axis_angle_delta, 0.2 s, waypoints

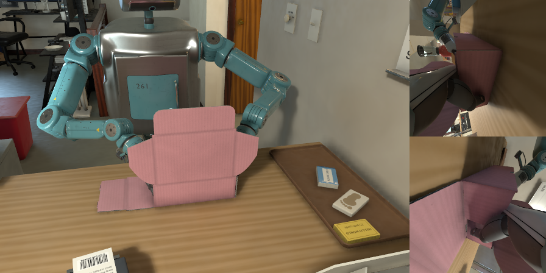R 626 -24 27, 81 -5 -58, 2 100 -5, 0, tips 18 46 123, 23 58 124, 3 56 125. L 613 202 29, 70 0 -72, -2 100 -2, 3, tips 14 -39 122, 19 -57 122, 4 -58 123. Base. Camera 1363 -26 593, -87 17 -47, 18 98 1

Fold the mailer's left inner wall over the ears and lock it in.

right position: 0.0 0.2 -0.6; rotation: -0.09 -0.96 0.26 0.6; thumb: 0.0 3.0 -1.8; index: -0.3 -1.9 -0.9; middle: 0.1 -0.7 -0.3
left position: 0.1 -0.3 0.7; rotation: -0.10 -0.32 -0.94 0.6; gripper: 0.0; thumb: 0.5 -2.8 -1.4; index: 0.0 1.4 -0.6; middle: 0.0 0.6 -0.3
base: 0.0 0.0 0.0
